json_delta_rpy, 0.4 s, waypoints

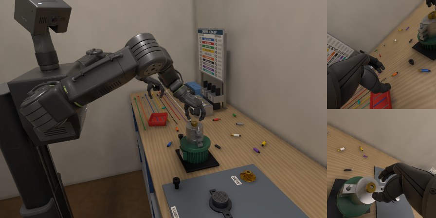R 562 -13 214, 0 0 -100, 85 -53 0, 37, tips 13 14 104, 20 64 105, 6 64 105, -8 34 56, -18 32 50. L 451 272 240, 0 0 -100, -100 -1 0, 38, tips 12 -14 104, 20 -65 106, 6 -65 106, -9 -34 55, -18 -33 50. Base. Camera 285 -818 604, 17 91 -37, 97 -22 -9

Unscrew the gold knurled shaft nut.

{"right": {"position": {"x": 0.5, "y": 9.5, "z": -26.8}, "rotation": {"roll": 0.3, "pitch": -0.2, "yaw": -0.6}, "grip": 0.28, "thumb": {"thumb_x": 0.1, "thumb_y": 6.0, "thumb_z": 0.1}, "index": {"index_x": 0.0, "index_y": -3.8, "index_z": 0.1}, "middle": {"middle_x": 0.0, "middle_y": -4.3, "middle_z": 0.1}, "ring": {"ring_x": 0.0, "ring_y": 0.0, "ring_z": -1.0}, "little": {"little_x": 0.6, "little_y": 0.4, "little_z": -0.5}}, "left": {"position": {"x": 0.2, "y": -1.3, "z": 0.3}, "grip": 0.48, "thumb": {"thumb_x": 0.1, "thumb_y": 0.1, "thumb_z": 0.0}, "index": {"index_x": 0.0, "index_y": -0.7, "index_z": 0.0}, "ring": {"ring_x": 0.0, "ring_y": 0.1, "ring_z": -0.7}, "little": {"little_x": -0.6, "little_y": 0.0, "little_z": -0.6}}, "base": {"forward": 0.0, "left": -0.1, "turn_left": 0.0}}
